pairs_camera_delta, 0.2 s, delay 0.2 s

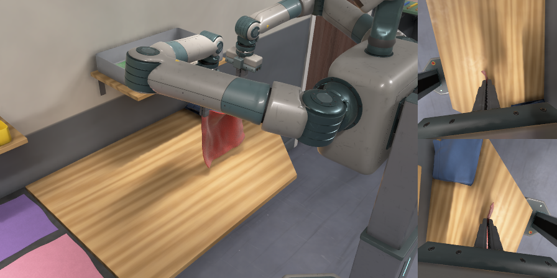R 116 -175 1569, -7 80 60, 79 41 -45, 4. L -16 -94 1450, -7 79 61, -73 -45 51, 3. Base. Camera 1015, 0 -83 -56

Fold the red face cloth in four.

R: position x=+1 y=+0 z=+0 rotation rx=+0.0 ry=+0.1 rz=+0.1 grip=-4 | L: position x=+1 y=-1 z=+1 rotation rx=+0.0 ry=-0.1 rz=-0.1 grip=-3 | base forward=+0 left=+0 turn_left=+0.0
